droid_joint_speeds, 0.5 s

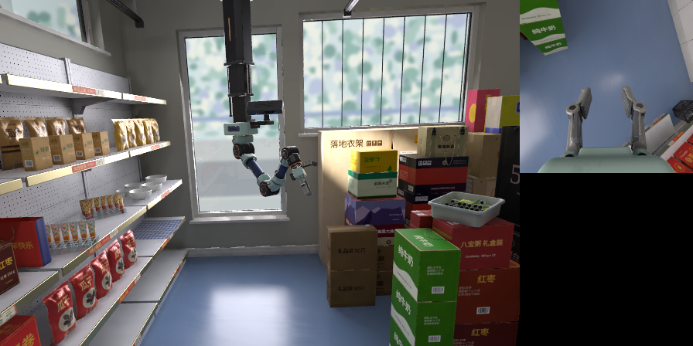R joints 20 49 96 0 -110 142, 587 -217 1134, 54 -19 -82, 21 -91 35, 50. Torso joints 263. Base. Camera 1265 -1510 1517, -59 78 -19, 80 60 -4

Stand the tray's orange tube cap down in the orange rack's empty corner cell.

[0.00, 0.00, 0.01, 0.00, 0.00, 0.00, 0.47, 0.000, 0.220, -0.018, 0.445]
